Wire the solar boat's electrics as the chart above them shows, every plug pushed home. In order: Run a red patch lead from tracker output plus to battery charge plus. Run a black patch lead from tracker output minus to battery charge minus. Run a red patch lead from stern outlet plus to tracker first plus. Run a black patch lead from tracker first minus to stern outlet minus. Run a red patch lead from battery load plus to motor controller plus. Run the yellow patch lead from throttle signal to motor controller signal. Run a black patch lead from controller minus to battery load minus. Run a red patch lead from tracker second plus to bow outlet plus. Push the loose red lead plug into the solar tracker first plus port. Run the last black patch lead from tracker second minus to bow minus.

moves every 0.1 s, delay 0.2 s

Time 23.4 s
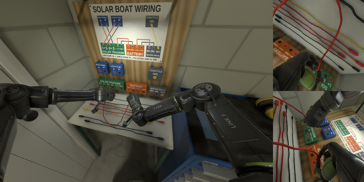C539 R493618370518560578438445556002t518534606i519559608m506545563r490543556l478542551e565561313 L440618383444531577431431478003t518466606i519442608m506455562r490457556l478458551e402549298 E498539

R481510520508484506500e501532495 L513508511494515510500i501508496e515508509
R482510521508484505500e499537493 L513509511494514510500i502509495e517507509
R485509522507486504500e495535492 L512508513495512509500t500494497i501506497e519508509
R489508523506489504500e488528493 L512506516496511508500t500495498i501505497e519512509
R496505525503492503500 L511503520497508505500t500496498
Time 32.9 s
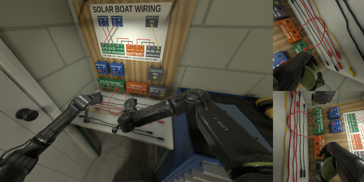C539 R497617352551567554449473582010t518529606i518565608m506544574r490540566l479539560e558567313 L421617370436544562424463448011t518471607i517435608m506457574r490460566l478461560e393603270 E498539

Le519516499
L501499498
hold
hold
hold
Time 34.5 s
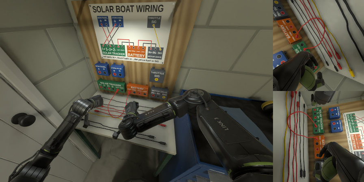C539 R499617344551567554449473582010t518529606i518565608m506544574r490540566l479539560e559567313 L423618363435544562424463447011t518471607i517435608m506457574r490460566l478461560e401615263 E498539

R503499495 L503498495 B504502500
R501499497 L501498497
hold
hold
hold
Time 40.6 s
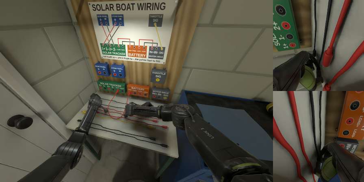C539 R529645361576563486518499598002t517534606i518559608m507544570r491540563l479539556e550585309 L401645389424563517478501402002t517466606i519441608m507457570r490460562l479461556e427615282 E498539

R501501498
R500498498t501508496m500500497r500501497l500501498 L501499497m500500497r500499497l500500498
R499494498 L502495496
R496488492500499500500t501507497i502491496m500500497r499501498l500501498e502492503 L502489491500501501500
R493484483500498500500t501505498i501494498m500501498r499501499 L501484485500502501500t501495498i500506497m500499498r500499499l500499499
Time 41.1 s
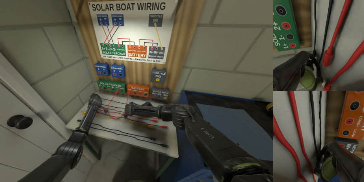C539 R529645360576563486518500598002t517534606i518559608m507544565r491540558l479540553e550584308 L402645389424563517479500402002t518466606i519441608m507456565r490459558l479460552e427615282 E498539

R489485471500495500500t501504498i501495498l500501499 L498486474500504500500t501497499i500504498
R486488461500492500500i500494497r500502500 L496488466500507500500r499498499
R486491456500489500500t501506497r500502499e507493502 L495492461500510500500t500496498i501505498l500499500
R488494455500489500500t500507497i501493496e498479506 L495494461500511500500t500495497i501506497
R496495459499493500500t500508496i501492496e492467509 L499494462500509500500t500494497i501507497
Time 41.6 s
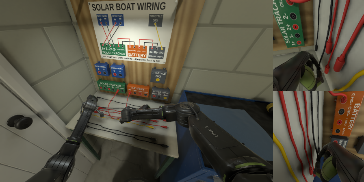C539 R523639347577563494508500600003t518534606i518558608m507545563r490542557l478541551e554582309 L401639376426563524470500405003t518466606i518441608m507455563r490457556l478459551e421621271 E498539

R506494463t501509495i502491495e491465508 L505494465499506500500t500493497i501508496
R520493468499506500500e496470505 L514493470499501500500t501492497
R530492473500512500500e503474503 L522491474500496500500t501492496i502509495
R536492476500515500500e509477502 L529491476500492500500
R537491478499516500500e513481501 L531490478500490500500
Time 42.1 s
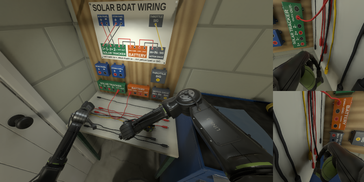C539 R526636327577563497504500600003t518534606i519558608m507545563r490543556l478541551e553567313 L405636358429563532460500409003t518466606i518442608m507455563r489457556l478458551e411625253 E498539

R530493482499514500500e513487500 L525491483500491500500
R521495486500510499500e511492500 L517494488500494500500e517507503
R511496493500506499500e505496500 L509496494500497500500t500493497i501507496m500499500
Rt500506497i501493496e502499500 L504499497t500496498i501505498l500500499
Rt500504498i501496497 Li500504498
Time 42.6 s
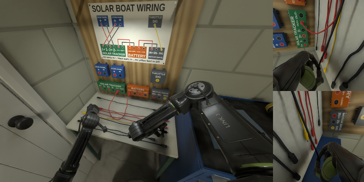C539 R541633317575563480526500597003t518534606i519558608m507545563r490543556l478541551e559558314 L416632349426563522472501404003t518466606i519442608m507455563r489457556l478458551e422630250 E498539

R500500499 Lt500497498l501500500
Ri500496498 Lm500501501l501500501
Rm500500501r500500501 Lr500500501
L500499499
hold
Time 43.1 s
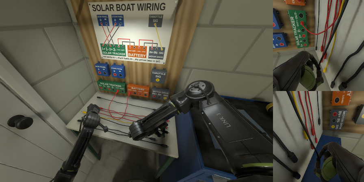C539 R541633316575563479527500596003t518534606i519558608m507545563r490543556l478541551e559558314 L417632349425563522473500404003t518466606i518442608m507455563r489457556l478458551e423630250 E498539

hold
hold
hold
hold
R501504499 L500504499
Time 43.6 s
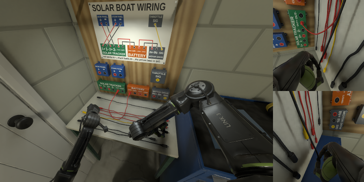C539 R541633316575563479527500596003t518534606i518558608m507545564r490543557l478541551e559558314 L417632349425563522473500404003t518466606i518442608m507456564r490457557l478458552e423630250 E498539

R501509499 L500510499
R501514499 L501514499
R500517499 L501516499
R500518499 L501518499
R501518499 L501517499
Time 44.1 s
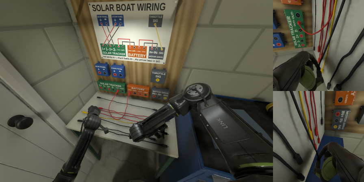C539 R541638316575563479527500596003t518534606i518558608m507545564r490543557l478541551e559561314 L417637349425563521473500404003t518466606i518442608m507456564r490457557l478458552e423631249 E498539

R501514499 L501513499
R500509499t500503499i501496499 L501509499t500498499i501503498
R500504499t500501500i500499500 Lt500499500i500501500
Rt500499500i500501500 Lt500501500i500499500
Rt500497500i499503500 Lt500504500i499497500
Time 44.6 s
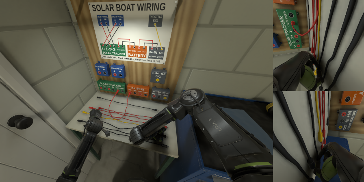C539 R541645316575563479527500596003t518534606i518558608m507545564r490543557l478541551e557567313 L417645349425563522473500404003t518466606i518441608m507456564r490457557l478458552e424632246 E498539

Rt500495500i499505499 Lt500505500i499495500
Rt500495500 Lt500505500
Rt500498500i500504500m500499504r500499502l500500502 Lt500501500i500495500m500501503r500500502l500501501
Ri500502500m500500506r500500504l500499503 Lm500501505l500500503
Rm500500506r500498506l501498506 Li500498499m500501505
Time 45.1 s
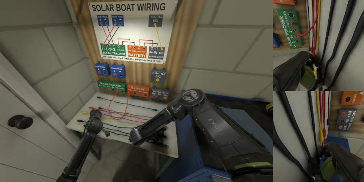C539 R541646316575563479527500596011t518528606i518564608m507545564r490543557l478541551e557567313 L417645349425563522473501404011t518472606i518437608m507456564r490457557l478458552e424632245 E498539

Rm500500506r500499504 Lm500500503r500500502l500500502
Rl500500503
Rm500499503r500500502l500500502 Lr500501501
Rl500500502 Li500501500r500501501l501501501
Rr500500502
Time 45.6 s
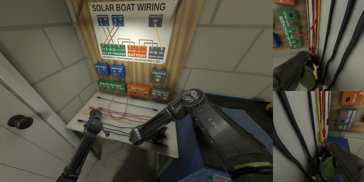C539 R541646316575563479527500596011t518529606i518565608m507544573r490541563l479540557e557567313 L417645349425563521473500404011t518471606i518434607m507457569r490457560l478459555e424632245 E498539

R501495500r500500502 L500495500r500501501
R501490500m500500501 L500490500
R500481499r500499501e503484502 L500481499m500500502r500501502l500500502
R500474501 L500474500m500500503r500501503l501501502
R499472509 L499472508m500500504r500501503l501501503
R499475519 L498474519r500500502
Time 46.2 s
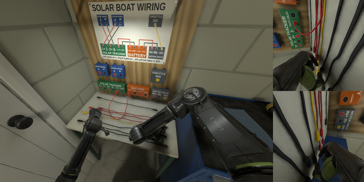C539 R541641316575563479527500596010t518529606i518565608m507543574r490541566l479540559e557563314 L416641349425563522473500404010t518471606i518435607m507457570r490459562l478460556e424631247 E498539

R498485532500499500500 L497484530499501500500r500500502l500500502
R497495541 L496493539
R497499545500499500500e493496501 L495498544500501500500m500500501
R497500547e491497500 L494500545501502500500e503483534
R497501547501498501500e488502501 L494500545
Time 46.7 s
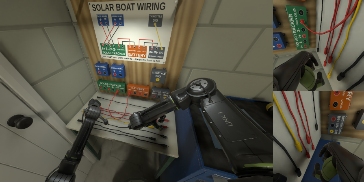C539 R540631330575563479526500596010t518529606i518565608m507543574r490540566l479540559e559555314 L415631361425563521472499404010t518471606i518435607m507457573r490459566l479461559e424627262 E498539

R496502547 L495502545500502500500
R496500548501498500500 L495499546501502500500
R497502545e488520499 L496501543501502500500e499471534
R498502536501498501500e492522499 L496500535e497473528
R499501524e494517499 L496499523501501500500
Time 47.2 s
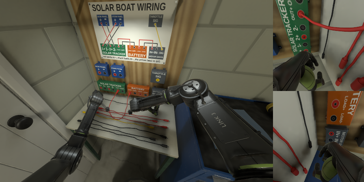C539 R538632356576563480525501597010t518529606i518565608m507543574r490540566l479540559e552557314 L411632387426563523470499405010t518471606i518435607m507457574r490459566l479461560e427616281 E498539

R499500511e496510499 L499499510
hold
hold
hold
R502507499500502500500 L502507504500503500500
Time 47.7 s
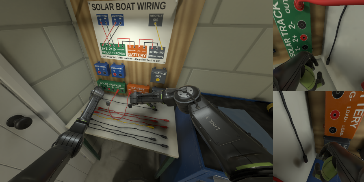C539 R537632368575563482523500597010t518529606i518565608m507543574r490540566l479540559e550563313 L410632398426563524469500405010t518471606i518435607m507457574r490459566l479461560e427607289 E498539

R502516498500504500500 L504515509500506500500
R501520498500505500500 L505519512500508500500
R501520498500505500500 L505520511500509500500
R501517498 L503517506
R501514498 L502513501501502500500
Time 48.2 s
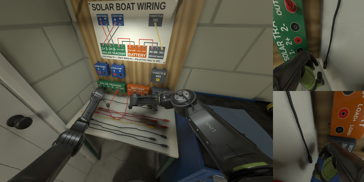C539 R537638368574563478528500596010t518529606i518565608m507543574r490540566l479540559e547569312 L411638402428563529462500408010t518471606i518435607m507457574r490459566l479461560e428606291 E498539

R501510498 L502508498
R501507498e498512497 L501506498
L501502499
R501502499 L501502499t500501501
hold
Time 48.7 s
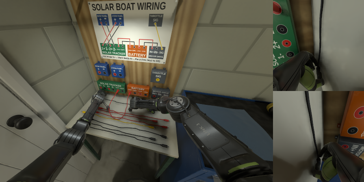C539 R537645368574563476530500595010t517529606i518565608m507543574r490540566l479540559e544576311 L411645404430563534457500410010t517470606i518435607m507457574r490459566l479461560e429605292 E498539

Li500500501
Rt501505500i501495500 Lt501496501i501504501
hold
Lt501495500i501505500
Ri500495500 Li500505500
Ri500495500 Li500505500
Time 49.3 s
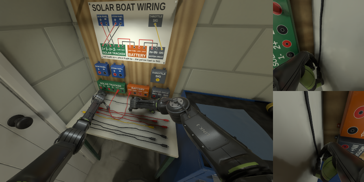C539 R537645368574563477530500595006t517532606i518563608m507543574r490540566l479540559e544576311 L412645405430563534457501410007t517469607i518437608m507457574r490459566l479461560e429605293 E498539

Rt500501500 Li500503500
Rt500500501i500499499 Lt501500498i501503498m500500499l500500499
Rt501501499i501497498m500500499r500500499 Lt501496497i501506496m500500497r500500497l501500497
Rt501505497i501493496m500500497r500500497l500500498 Lt501493496i502509495
Rt502507496i502491496 L499502497m500500497r500500497
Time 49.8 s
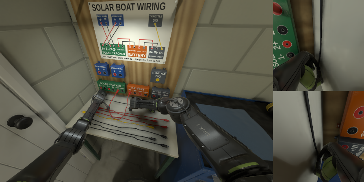C539 R537645368574563477530500595003t517534606i518560608m507543574r490540566l479540559e544576311 L412645405430563534457501410004t517467606i518440608m507457574r490459566l478461560e429605292 E498539

Rt501507497m500500497r500500497l501500497 Lt501492497m500500497r500500497l501500497
Rt501507497i502491497m500500497r500500497 Li501509497m500500497
Rm500500497r500500497l501501498 Lt501492496m500500497r500500497
Rt501508496i501491496m500500497r500500497l500500498 Lt501491496m500500497r500500497l500500498
Rm500500497r500500497l500500498
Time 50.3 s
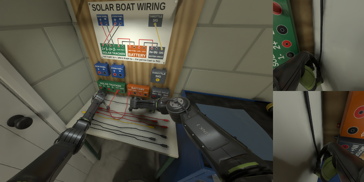C539 R538645368574563477530500595002t518535605i519560607m507543571r490540562l479540556e544576311 L412645405430563534457501410003t517466606i518441607m507457569r490460561l479461555e429605292 E498539

R500502497 L499502497m500500497r500499497l500499498
R499498497m500500497r500501498l500501498 L499498497
R498494496 L500494495
R495488488500499500500t501508496m500500497r499501498l500501498 L500489487m500499498r500499499l500499499
R491484477500498500500t500505498i501493498m500501498r499501498 L499485475500501500500t501494497i501506497
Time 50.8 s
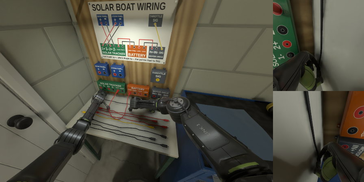C539 R537645368574563476530500595002t518535606i518559608m507544566r491540559l479540553e544576311 L412645404430563534457500410003t517466606i518442608m507457565r490459558l479460552e429605292 E498539

R487485464500495500500t500504498i501494498 L495485462500503500500t501495497i501505497r500499499
R485488454500492500500t500505498i501494497m500501499r500502499l500501499 L492488454500506500500t501494497m500499499r499499499l500499499
R485491449500490499500t501507497i501493496 L490492450500508500500t501493496i501506496
R485494449500489499500t501508496 L489495449500509500500t501492496i501507496
R485493455500489500500t501509496i502492496 L489497449499510500500t501491496i501508496
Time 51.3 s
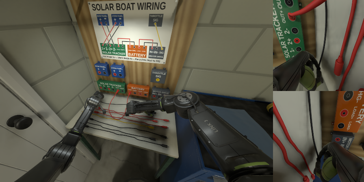C539 R531639353575564483522500597002t517534606i518559608m507545563r490542556l478541551e552570312 L410639389432563537452500412003t517466606i518442608m507455563r490458556l478459551e418616277 E498539

R485489464500488501500 L491496452499510500500
R485481482502486502500i502491495 L497491461499511501500
R485473499504485503500t501509496 L503485472499512503500
R485469511505484503500t501508497i501492496 L511479487498513505500
R485467517505484504500t500505498i500495498e505469502 L519475499498514506500
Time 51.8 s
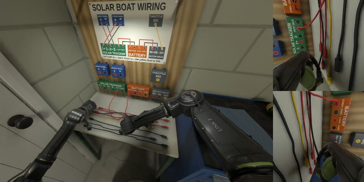C539 R523633334576564503498497600002t518534606i519559608m507545563r490543556l478542551e555567313 L407636364440563550436499423004t518466606i518442608m507455562r490458556l478458551e398617252 E498539

R486465519506483504500t500504498 L522471506498515507500
R487466519506483504500m500500501 L524470507498516507500t501493496i501507497
R492473519506483504500t501504498r500500501l500499501e521483498 L524469507497516507500t501492495i502508496
R500482521506483504500t501505498e527488496 L524470507497516508500t501491495
R512495524506483505500t501506498i501494497e535492494 L525473508498516507500
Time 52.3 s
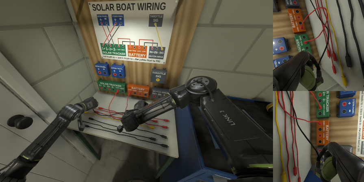C539 R514616344566567533468486594003t517534606i518559608m507545563r490543556l478542551e558552314 L417623363448558563418488444004t518466606i518442608m507455562r490458556l478458551e389608256 E498539

R521506527506483505500t501507497i501493496m500500499r500500499l501500500e541496492 L526479509498516507500
R525512527506483505500t501508496e543502489 L528488510498516507500
R524515526506483505500t501509496i502492496e545514486 L531501510498516507500
R513512524506483504500t501510495i502491495l500501499e537521487 L532508510498516507500
R500508522506483504500 L532510510498516507500
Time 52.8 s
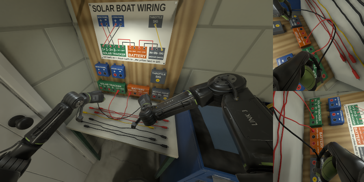C539 R519615359546566559442473576002t518534606i518558608m507545563r490543556l478541552e577549310 L431612369461554575408473471003t518466606i519442608m507455562r490458556l478458551e390600268 E498539

R486507518506483504500 L532514510498516507500t501493496i500507496
R475505516506483505500 L532514511498516507500t501492496i500508496
R469502516507482505500 L532513511498516507500i501508496
R469501515506482505500e490514504 L532513511498515507500
R469502515506483505500e489515504 L530511513498513507500t501493496i501507496
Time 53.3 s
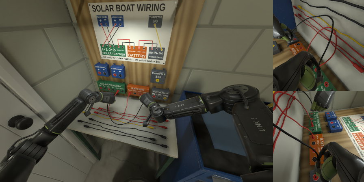C539 R515619372519561577423461551002t518534606i519559608m507545563r490543556l478542551e588558306 L449619375478553582409460501004t518466606i518442608m507455562r490458556l478458551e398600279 E498539

R470503516506484504500e487520504 L525508516498511506500t501494497i501506497
R473507517504488503500e484523504 L519504521499508503500t501493496i501507496
R477511517503492503500e481522504 L513502524499504501500t501492496
R483510513e483518503 L507500520
R490508509500498501500e487513502 L504499513
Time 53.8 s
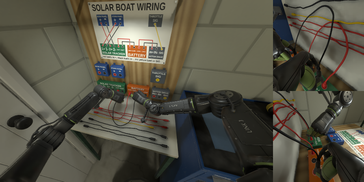C539 R497621381492553584415452522002t518534606i519559608m507545563r490543556l478542551e581566308 L464624385491554584416450523004t518466606i518442608m507455562r490458556l478458551e410597290 E498539

R495504504t501508496i501492495r500501500 L502498506t500493496i501507497
Rt501505498i501495497 L501497501501500500500t500496497i501504498r500499499
Rt500504498i500495498 Lt500497498i501503499r500499500
Rm500500501l500499501 Lm500500501l500500501
Rr499499501 Lr500500501
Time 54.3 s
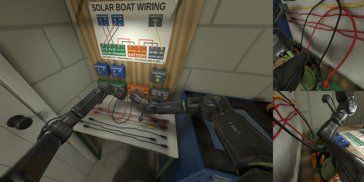C539 R492625386487552585415450518002t518534606i518559608m507545563r490543556l478542551e576571309 L466625392491554584417450524004t518466606i518442608m507455562r490457556l478458551e416594295 E498539

hold
hold
R499498499
hold
R500498499
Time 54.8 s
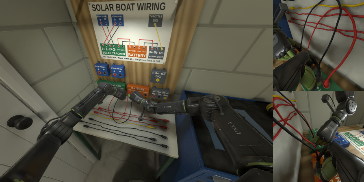C539 R492625386487552585415450518003t518534606i518558609m507545564r489542557l478541552e576571309 L466625392491554584417450523004t518466606i519442608m507455563r490457557l478458552e416594295 E498539

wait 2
R503499502 L501498503
R504499505 L501498507
R503499505 L501498507
R501498504 L502499505
R500498502 L502499503
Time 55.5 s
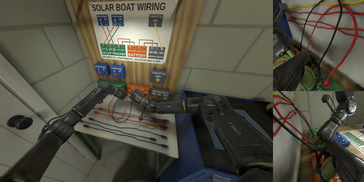C539 R493625387487552585415450518003t518534606i518558609m507545564r489542557l478541552e576571309 L466625394491554584417450523004t518466606i519442608m507455563r490457557l478458552e418594296 E498539

R500498502 L502499502
R500498502 L501499502
R500498502 L501499502
R501498501 L501498502t500496498i500505497
R502498501 L502497502t500495498i500506497r500500499
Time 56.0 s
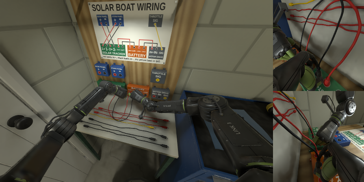C539 R493624390487552585415450518003t518534606i518558609m507545564r489542557l478541552e576572309 L467625396491554584417450523004t518466606i519442608m507455563r490457557l478458552e420593297 E498539

Ri501495497 Lt500494497
Rt500506498 L501498501t500493497i501507497m500500499l501500499
Ri501494496m500500499r500501499 Lt500492496i502508496
Rt501508497i502493496l501501499 Lt500491496i502509496
Rt501511495i502490494l501500500 Lt500489495i502511495
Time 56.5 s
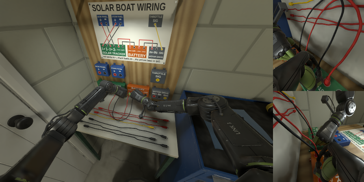C539 R493624390487552585415450518003t518534606i518558608m507545564r489542557l478541552e576572309 L467625397491554584417450523004t518466606i518442607m507455563r490457556l478458551e421592298 E498539

R502498501t502518490i504484489m500500501r500500501 L501498501t501482490i503517489m500500501r500500501l500500501
Rt502523486i504479485 Lt502478487i504520486
R503499503t502523485i505479484r501500500 L502497503t502477486i504521486r500499500
R504499505i505478484m500500499r500500499 L503497504i505521485
R505498507t502523485 L503497506m500500499r500500499l500500499
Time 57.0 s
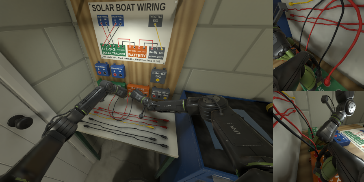C539 R493624390487552584415450518002t518534606i518558608m507545564r490543557l478541552e576572309 L467625397491554584417450524003t519466606i519442608m507455563r490457557l478458551e421592298 E498539

R506498509l500501499 L503498508
R506499510 L503498509
R507499512 L503498510
R507499513 L503498511
R507499513 L503498509
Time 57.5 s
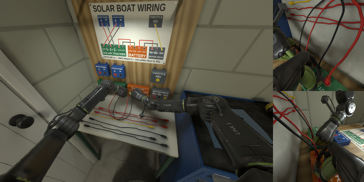C539 R494624393487552584415450517002t520534606i519558608m507545563r490543556l478542551e576573310 L468625399491554584417450524003t520466606i518442607m507455563r490457556l478458551e423591301 E498539

Re498498501
hold
hold
hold
R503500505t499513494i502488494 L501499504t499487493i502512494
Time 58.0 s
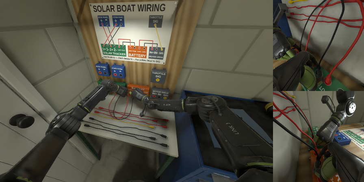C539 R495624394486552584415450517002t520534606i519558608m507545563r490543556l478542551e575573311 L469624400491554584417450524003t521466606i518442607m507455562r490457556l478458551e425590302 E498539

R500500500t500499500i500499500 L500500500t499500500i500501500
R500500499t500498500i500502500 L500500500t500502500i500498500
Rt500495500i499504500 L501500500t500504500i499496500
R502497499t499494502i499507500m500499503r500499502l500499501 L502498499t500505501i499495500
R502494497t498496500i499506500m500499506r500497503l501497503 L503495497
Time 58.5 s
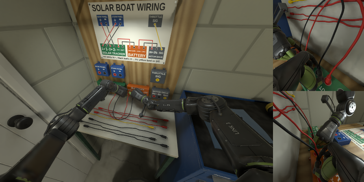C539 R494624393487552585415450518003t520533606i519559608m507545563r490543556l478542551e575572309 L468624399491554584417450523004t521467606i518442607m507455562r490457556l478458551e423591299 E498539

R504489494t498499500i500504500m500500507r500498506l501497505 L504490494t500502500
R505486490i500501500m500500506r500499504 L505487491t499500499i500499500m500501504r500501502l500501501
R502485484i500499500m499500506r500500503l500500505 L502486484t498499500i500499501m500501506r500502506l501502505
R498487478r500500502e507485500 L498486478t498499500i500499501r500501505l501501504
R497488476500502500500r500500502e505485500 L495486476500499500500t498500500i500499501m500500506r500501503l501502504
